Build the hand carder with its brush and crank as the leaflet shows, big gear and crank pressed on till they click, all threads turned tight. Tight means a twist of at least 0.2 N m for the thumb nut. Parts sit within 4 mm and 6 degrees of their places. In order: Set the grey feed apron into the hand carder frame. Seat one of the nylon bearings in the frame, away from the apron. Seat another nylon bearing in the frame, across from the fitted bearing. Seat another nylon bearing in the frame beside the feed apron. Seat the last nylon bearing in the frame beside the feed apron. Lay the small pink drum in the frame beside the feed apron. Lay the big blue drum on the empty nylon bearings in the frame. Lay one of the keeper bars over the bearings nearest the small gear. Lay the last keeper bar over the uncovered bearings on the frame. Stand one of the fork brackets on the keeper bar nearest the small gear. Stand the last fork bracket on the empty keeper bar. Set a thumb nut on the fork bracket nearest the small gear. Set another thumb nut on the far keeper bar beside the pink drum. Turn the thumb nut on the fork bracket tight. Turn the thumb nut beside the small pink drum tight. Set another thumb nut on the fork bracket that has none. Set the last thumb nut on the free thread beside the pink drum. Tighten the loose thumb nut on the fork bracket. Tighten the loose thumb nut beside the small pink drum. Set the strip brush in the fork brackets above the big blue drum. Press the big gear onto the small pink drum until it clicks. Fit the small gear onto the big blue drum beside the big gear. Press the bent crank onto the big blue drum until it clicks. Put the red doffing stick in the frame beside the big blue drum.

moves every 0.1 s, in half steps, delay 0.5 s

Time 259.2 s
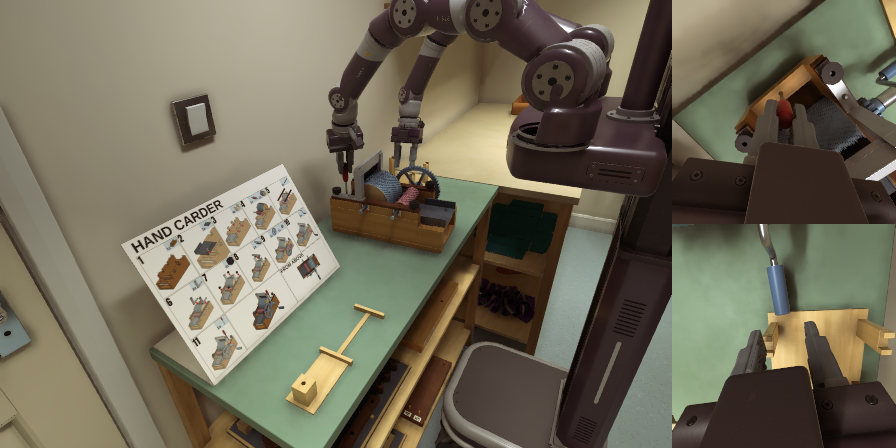C529 R546618555489596476412502547042e584505545 L497603516497597524598499519016e538501466

L502506501
L500506500
L500504500
L502502501503500499500
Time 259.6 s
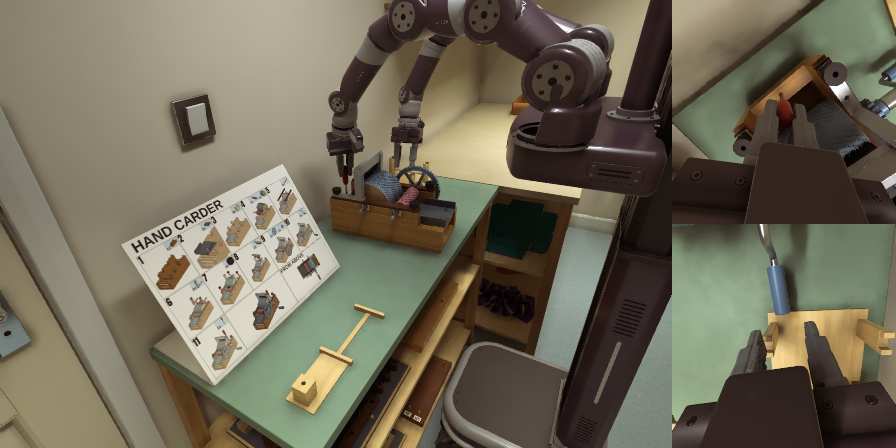C529 R546618555489596476412502547042e584505545 L497606516497597524598499519016e537503467

hold
hold
R512480492 L502502501503500499508
R524462484
